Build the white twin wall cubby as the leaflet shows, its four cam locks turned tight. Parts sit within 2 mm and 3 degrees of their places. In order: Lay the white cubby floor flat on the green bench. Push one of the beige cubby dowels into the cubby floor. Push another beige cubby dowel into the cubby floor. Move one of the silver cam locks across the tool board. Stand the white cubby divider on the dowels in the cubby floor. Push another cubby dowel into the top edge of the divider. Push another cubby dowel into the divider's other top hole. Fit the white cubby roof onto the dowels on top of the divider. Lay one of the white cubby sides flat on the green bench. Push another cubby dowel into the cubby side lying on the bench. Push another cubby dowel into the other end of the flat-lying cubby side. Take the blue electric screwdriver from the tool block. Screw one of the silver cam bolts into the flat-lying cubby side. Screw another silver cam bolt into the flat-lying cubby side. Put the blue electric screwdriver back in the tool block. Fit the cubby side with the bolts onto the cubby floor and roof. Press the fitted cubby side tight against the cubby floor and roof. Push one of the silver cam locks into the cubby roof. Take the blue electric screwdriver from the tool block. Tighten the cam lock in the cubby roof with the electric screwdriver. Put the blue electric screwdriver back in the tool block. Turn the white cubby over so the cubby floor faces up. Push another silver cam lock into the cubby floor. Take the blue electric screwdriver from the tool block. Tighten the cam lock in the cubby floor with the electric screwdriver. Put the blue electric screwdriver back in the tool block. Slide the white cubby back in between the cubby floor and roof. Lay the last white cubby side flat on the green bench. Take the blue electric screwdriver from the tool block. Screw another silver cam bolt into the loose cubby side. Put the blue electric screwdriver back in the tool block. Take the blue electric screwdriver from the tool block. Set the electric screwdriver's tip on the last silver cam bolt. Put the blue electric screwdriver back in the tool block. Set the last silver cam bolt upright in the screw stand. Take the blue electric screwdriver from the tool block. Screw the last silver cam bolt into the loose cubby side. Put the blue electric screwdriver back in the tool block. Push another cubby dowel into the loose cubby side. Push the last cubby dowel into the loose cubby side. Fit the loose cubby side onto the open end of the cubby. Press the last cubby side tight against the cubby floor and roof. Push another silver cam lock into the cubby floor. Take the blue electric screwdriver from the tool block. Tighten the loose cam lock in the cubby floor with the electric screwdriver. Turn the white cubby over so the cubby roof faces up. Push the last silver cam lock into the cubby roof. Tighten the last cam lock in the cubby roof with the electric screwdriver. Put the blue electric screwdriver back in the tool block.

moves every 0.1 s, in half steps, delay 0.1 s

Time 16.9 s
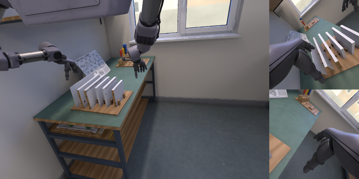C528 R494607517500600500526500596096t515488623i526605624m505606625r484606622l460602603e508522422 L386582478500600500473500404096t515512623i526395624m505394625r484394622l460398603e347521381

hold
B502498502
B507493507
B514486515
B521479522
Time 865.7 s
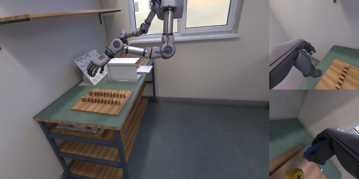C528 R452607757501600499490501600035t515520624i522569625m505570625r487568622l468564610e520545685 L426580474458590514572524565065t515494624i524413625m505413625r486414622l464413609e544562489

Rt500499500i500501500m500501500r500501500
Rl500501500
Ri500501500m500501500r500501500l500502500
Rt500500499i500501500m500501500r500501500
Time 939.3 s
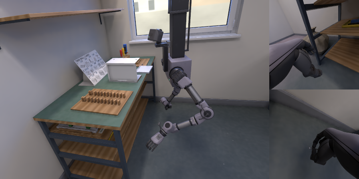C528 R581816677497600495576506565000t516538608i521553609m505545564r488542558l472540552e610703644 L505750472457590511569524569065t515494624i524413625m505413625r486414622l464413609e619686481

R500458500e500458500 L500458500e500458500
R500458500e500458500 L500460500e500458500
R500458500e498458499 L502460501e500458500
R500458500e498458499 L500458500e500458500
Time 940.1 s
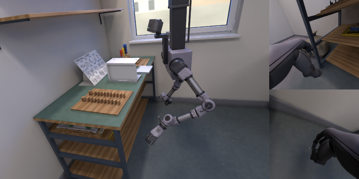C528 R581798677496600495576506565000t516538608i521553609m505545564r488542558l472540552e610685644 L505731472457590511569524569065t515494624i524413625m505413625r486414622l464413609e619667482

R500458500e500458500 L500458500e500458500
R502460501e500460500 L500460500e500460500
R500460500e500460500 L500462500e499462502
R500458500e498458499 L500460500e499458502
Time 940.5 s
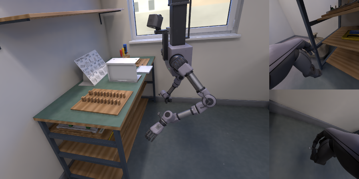C528 R581789677496600495576506565000t516538608i521553609m505545564r488542558l472540552e610676644 L505723472457590511569524569065t515494624i524413625m505413625r486414622l464413609e619659482

R500456500e498456499 L500456500e500456500
R500458500e498458499 L500456500e500458500
R500456500e502458501 L500454500e501456498
R500458500e500460500 L500458500e500458500
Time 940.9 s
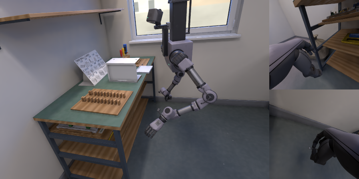C528 R581780677496600495576506565000t516538608i521553609m505545564r488542558l472540552e610667644 L505713472457590511568524569065t515494624i524413625m505413625r486414622l464413609e619649482

R500460500e498460499 L500460500e499460502
R500456500e500458500 L500458500e500458500
R500458500e500458500 L500458500e500458500
R500460500e497460501 L500460500e499460502
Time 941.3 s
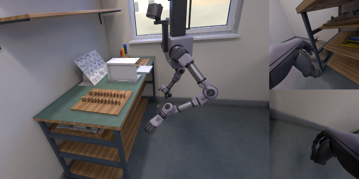C528 R581771677496600495576506565000t516538608i521553609m505545564r488542558l472540552e610657644 L505704472457590511569524569065t515494624i524413625m505413625r486414622l464413609e619640481

R500460500e498460499 L500460500e499460502
R500456500e500458500 L500456500e500456500
R500458500e500458500 L500458500e500458500
R500458500e500458500 L500458500e500458500
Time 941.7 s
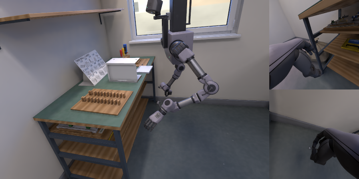C528 R581762677496600495576506565000t516538608i521553609m505545564r488542558l472540552e610648644 L505695472457590511569524569065t515494624i524413625m505413625r486414622l464413609e619631482

R500458500e498458499 L500458500e499458502
R500458500e498458499 L500458500e500458500
R500458500e500458500 L500458500e500458500
R500458500e500458500 L500458500e500458500
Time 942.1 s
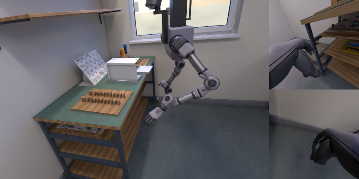C528 R581753677496600495576506565000t516538608i521553609m505545564r488542558l472540552e610639644 L505686472457590511568524569065t515494624i524413625m505413625r486414622l464413609e619622482

R500458500e500458500 L500458500e500458500
R500458500e500460500 L500460500e500460500
R500458500e500458500 L500458500e500458500
R500462500e498460499 L500460500e499460502
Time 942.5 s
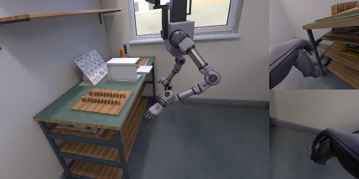C528 R581744677496600495576506565000t516538608i521553609m505545564r488542558l472540552e610630644 L505677472457590511569524569065t515494624i524413625m505413625r486414622l464413609e619613482

R500464500e496460500 L500462500e498462504
R500468500e490462498 L500468500e499466508
R500474500e492470499 L500474500e498472506
R500482500e496480500 L500482500e499480502
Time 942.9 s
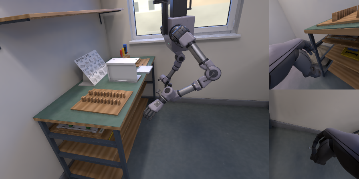C528 R581737677496600495576506565000t516538608i521553609m505545564r488542558l472540552e608622644 L505670472457590511569524569065t515494624i524413625m505413625r486414622l464413609e619605483

R500488500e500490500 L500488500e500490500
hold
hold
hold
R500496500 L500498500
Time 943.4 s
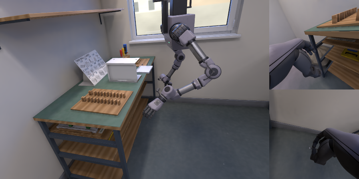C528 R581736677496600495576506565000t516538608i521553609m505545564r488542558l472540552e608621644 L505669472457590511568524569065t515494624i524413625m505413625r486414622l464413609e619604483

R500492500e500494500 L500492500e500492500
R500486500e498486499 L500486500e500486500
R500480500e498480499 L500480500e500478500
R500474500e500474500 L500474500e500474500
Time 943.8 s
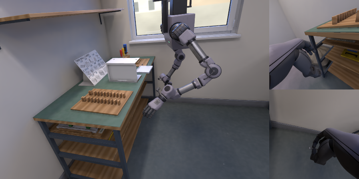C528 R581733677496600495576506565000t516538608i521553609m505545564r488542558l472540552e608618644 L505667472457590511569524569065t515494624i524413625m505413625r486414622l464413609e619601483

R500466500e500466500 L500466500e500466500
R500460500e500460500 L500460500e500460500
R500454500e502458501 L500454500e501456498
R500448500e508454501 L500448500e500452494
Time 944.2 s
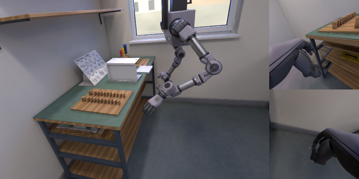C528 R581726677496600495576506565000t516538608i521553609m505545564r488542558l472540552e609610644 L505659472457590512568524569065t515494624i524413625m505413625r486414622l464413609e619593482

R500450500e508454501 L500450500e500452494
R502452501e504456500 L500452500e500454496
R500458500e500458500 L500458500e500458500
R500458500e498458499 L500458500e500458500
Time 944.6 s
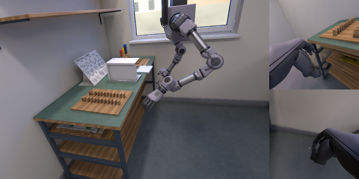C528 R581715677497600495576506565000t516538608i521553609m505545564r488542558l472540552e610601644 L505648472457590511569524569065t515494624i524413625m505413625r486414622l464413609e619583482

R498458499e498458499 L500458500e499458502
R500458500e498458499 L500458500e500458500
R500456500e500458500 L500456500e500458500
R500454500e502456501 L500456500e501456498
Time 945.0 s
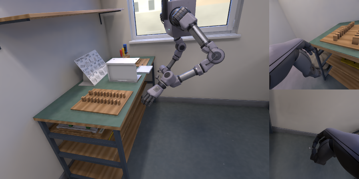C528 R581706677496600495576506565000t516538608i521553609m505545564r488542558l472540552e610591644 L505639472457590511569524569065t515494624i524413625m505413625r486414622l464413609e619574482

R500458500e498460499 L500460500e500458500
R500458500e500458500 L500456500e500456500
R500460500e498460499 L500458500e500458500
R500458500e498458499 L500458500e500458500
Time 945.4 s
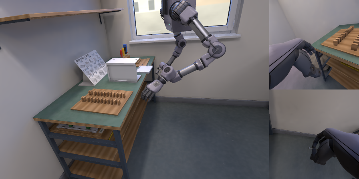C528 R581697677496600495576506565000t516538608i521553609m505545564r488542558l472540552e610582644 L505630472457590511569524569065t515494624i524413625m505413625r486414622l464413609e619565481

R500456500e500458500 L500458500e500458500
R500456500e500458500 L500456500e500458500
R500460500e498460499 L500460500e499460502
R500462500e496460498 L500462500e499460502
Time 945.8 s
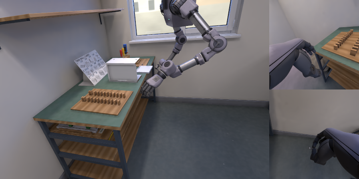C528 R581687677497600495576506565000t516538608i521553609m505545564r488542558l472540552e610573644 L505621472457590511569524569065t515494624i524413625m505413625r486414622l464413609e619556482

R500456500e500458500 L500456500e500456500
R501458498e500458500 L500458500e500458500
R501458498e500458500 L500458500e500458500
R500458500e498458499 L500458500e500458500
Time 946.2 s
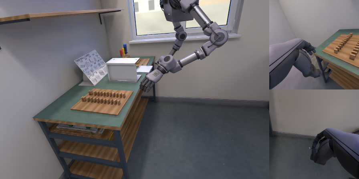C528 R581679677497600495576506565000t516538608i521553609m505545564r488542558l472540552e610564644 L505612472457590511569524569065t515494624i524413625m505413625r486414622l464413609e619547482

R499456502e500456500 L500456500e500456500
R500456500e500458500 L500456500e500458500
R500456500e500458500 L500456500e501458498
R500460500e498460499 L500460500e499460502
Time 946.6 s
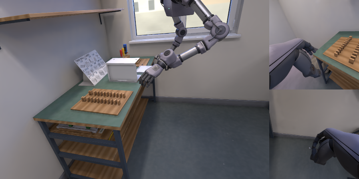C528 R581669677496600495576506565000t516538608i521553609m505545564r488542558l472540552e610555644 L505602472457590511569524569065t515494624i524413625m505413625r486414622l464413609e619537482

R500458500e500458500 L500458500e500458500
R500458500e500458500 L500458500e500458500
R500458500e500458500 L500458500e500458500
R500460500e497458501 L500460500e499460502
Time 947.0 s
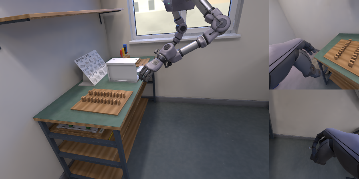C528 R581660677496600495576506565000t516538608i521553609m505545564r488542558l472540552e610546644 L505593472457590511568524569065t515494624i524413625m505413625r486414622l464413609e619528482

R500458500e498458499 L500458500e500458500
R500456500e500458500 L500456500e500458500
R500456500e500456500 L500456500e500456500
R500458500e498458499 L500458500e500458500
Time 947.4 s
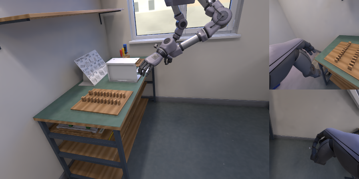C528 R581651677496600495576506565000t516538608i521553609m505545564r488542558l472540552e610536644 L505584472457590511569524569065t515494624i524413625m505413625r486414622l464413609e619519482

R500460500e496458500 L500460500e499458502
R500466500t500503499e492462499 L500466500e500462506
R500472500e489468500 L500474500e499470508
R500478500e496476500 L499478502e498478504
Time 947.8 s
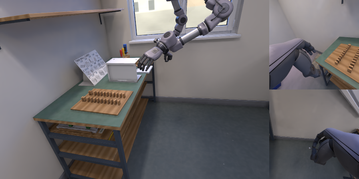C528 R581643677496600495576506565000t516538608i521553609m505545564r488542558l472540552e608528644 L505576472457590511569524569065t515494624i524413625m505413625r486414622l464413609e619511483

R500486500e500488500 L500486500e500486500
hold
hold
L500498500
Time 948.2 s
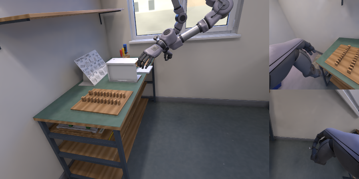C528 R581641677496600495576506565000t515538608i521553609m505545564r488542558l472540552e608526644 L505574472457590512569524569065t515494624i524413625m505413625r486414622l464413609e619509483

hold
hold
hold
B504498506
B513496517
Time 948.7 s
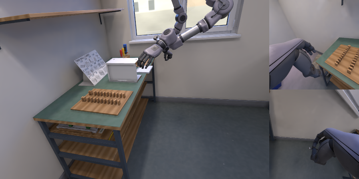C528 R581641677497600495576506565000t515538608i521553609m505545564r488542558l472540552e607526644 L506574471457590511568524569065t515494624i524413625m505413625r486414622l464413609e619509483

B524492532
B535488546
B544484558
B549480565
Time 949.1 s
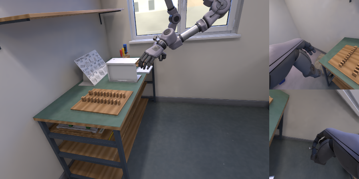C528 R554641680497600495567506574000t515538608i521553609m505545564r488542558l472540552e585526651 L506574466456590506559524577065t515494624i524413625m505413625r486414622l464413609e617509492

B552477570
B553476573
B553476573
B551477569
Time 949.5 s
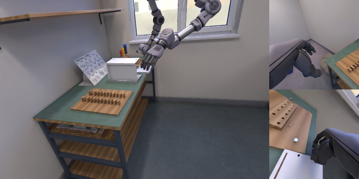C528 R510641680498600494549506587000t515538608i521553609m505545564r488542558l472540552e547526658 L509574461456590496541524588065t515494624i524413625m505413625r486414622l464413609e612509510

B546479562
B538483553
B529487541
B519491527
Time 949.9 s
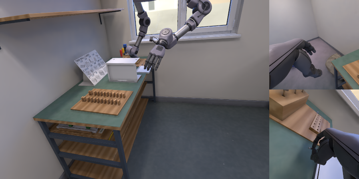C528 R477640673499600494534506594000t515538608i521553609m505545564r488542558l472540552e517526657 L512574457457590489526524594065t515494624i524413625m505413625r486414622l464413609e605509522

B509495513
hold
hold
hold
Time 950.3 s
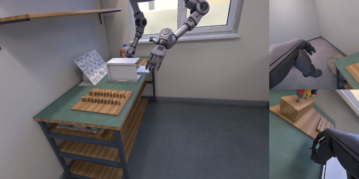C528 R473641672500600494532506594000t515538608i521553609m505545564r488542558l472540552e513526657 L512574456457590488524524594065t515494624i524413625m505413625r486414622l464413609e604509524

hold
hold
R500508500
R500514500
R500518500502500501500
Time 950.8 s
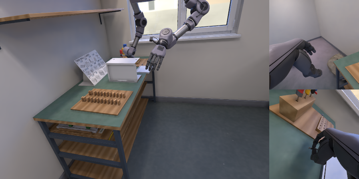C528 R473642672499600494532506594000t515538608i521553609m505545564r488542558l472540552e512527656 L512574456457590488524524594065t515494624i524413625m505413625r486414622l464413609e604509524

R500518500
R500518500
R498518499501500498500
R500518500
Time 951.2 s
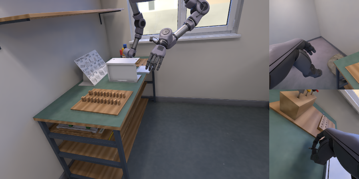C528 R473646672500600495532505595000t515538608i521553609m505545564r488542558l472540552e508529653 L512574456457590488524524594065t515494624i524413625m505413625r486414622l464413609e604509524

R501518498502500501500
R502516501
R500516500
R499514502501500498500
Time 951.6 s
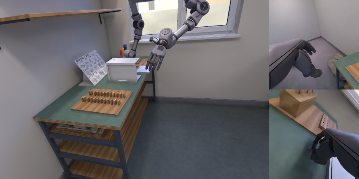C528 R473650672499600496532504595000t515538608i521553609m505545564r488542558l472540552e505530651 L512574456457590488524524594065t515494624i524413625m505413625r486414622l464413609e604509524

R500514500
R500512500
R500510500
R500508500
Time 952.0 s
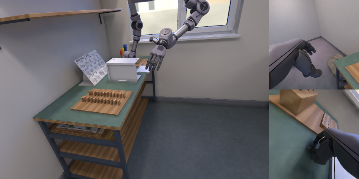C528 R473653672500600496532504595000t515538608i521553609m505545564r488542558l472540552e501532648 L512574456457590488524524594065t515494624i524413625m505413625r486414622l464413609e604509524

R500508500
hold
hold
hold
